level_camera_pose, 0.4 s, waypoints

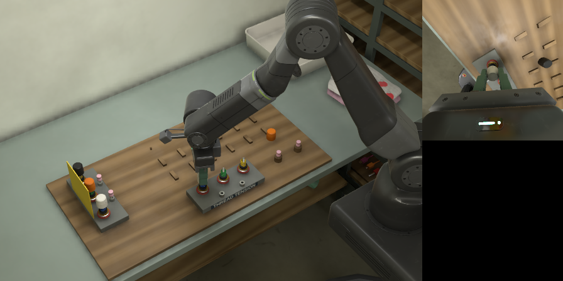R -25 1217 1105, 0 100 0, -14 0 99, 25. Base. Camera 2091, 0 70 71, 100 0 0
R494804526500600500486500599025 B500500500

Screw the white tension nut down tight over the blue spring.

R494804526500600500486500599040
